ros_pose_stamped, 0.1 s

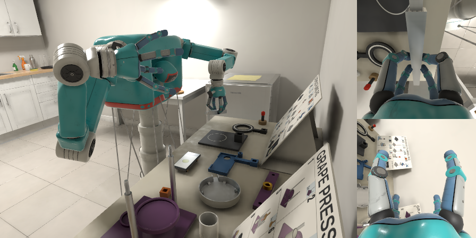R 335 -419 390, 69 72 -7, 69 -63 36, 126, tips 0 -73 123, 72 0 123, 0 72 123, -72 0 123. L 326 116 96, 0 -1 -100, -79 -61 0, 25, tips 0 19 121, 19 0 122, 0 -19 122, -19 0 122. Base. Camera 580 -917 441, -39 86 -34, 92 39 -6
right_pose: {position: {x: 0.3346, y: -0.4188, z: 0.3902}, orientation: {x: -0.609, y: -0.406, z: -0.665, w: 0.147}}
right_gripper: {position: 0.1261}
right_thumb: {thumb_x: 0.0000, thumb_y: -0.0726, thumb_z: 0.1232}
right_index: {index_x: 0.0724, index_y: 0.0000, index_z: 0.1233}
right_middle: {middle_x: 0.0000, middle_y: 0.0724, middle_z: 0.1233}
right_ring: {ring_x: -0.0724, ring_y: 0.0000, ring_z: 0.1233}
left_pose: {position: {x: 0.3265, y: 0.1159, z: 0.0959}, orientation: {x: 0.897, y: -0.442, z: 0.002, w: 0.002}}
left_gripper: {position: 0.0246}
left_thumb: {thumb_x: 0.0000, thumb_y: 0.0185, thumb_z: 0.1211}
left_index: {index_x: 0.0193, index_y: 0.0000, index_z: 0.1222}
left_middle: {middle_x: 0.0000, middle_y: -0.0194, middle_z: 0.1222}
left_ring: {ring_x: -0.0194, ring_y: 0.0000, ring_z: 0.1221}
base: {forward: 0.0000, left: 0.0000, turn_left: 0.000}

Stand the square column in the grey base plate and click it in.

right_pose: {position: {x: 0.3346, y: -0.4190, z: 0.3901}, orientation: {x: -0.609, y: -0.406, z: -0.665, w: 0.147}}
left_pose: {position: {x: 0.3560, y: 0.0851, z: 0.1208}, orientation: {x: 0.895, y: -0.438, z: 0.031, w: 0.082}}
left_gripper: {position: 0.0100}
left_thumb: {thumb_x: 0.0000, thumb_y: -0.0074, thumb_z: 0.1031}
left_index: {index_x: -0.0192, index_y: 0.0000, index_z: 0.0898}
left_middle: {middle_x: 0.0000, middle_y: 0.0191, middle_z: 0.0896}
left_ring: {ring_x: 0.0191, ring_y: 0.0000, ring_z: 0.0896}
